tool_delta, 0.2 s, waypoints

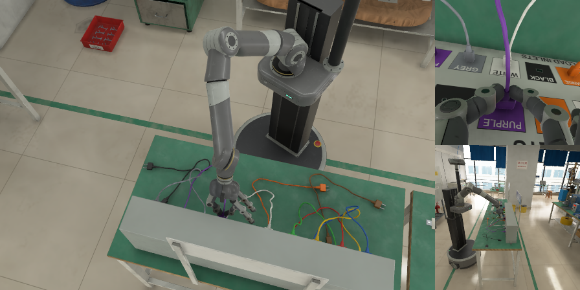R -50 1493 538, -6 93 -37, 99 0 -15, 3, tips 0 -16 175, 30 113 167, 0 10 177, -30 112 167. Base. Camera 2471, -4 87 49, 100 5 0

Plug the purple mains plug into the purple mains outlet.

R496500501500500500497t500533480i500493504m500449462r500492505 B500500500
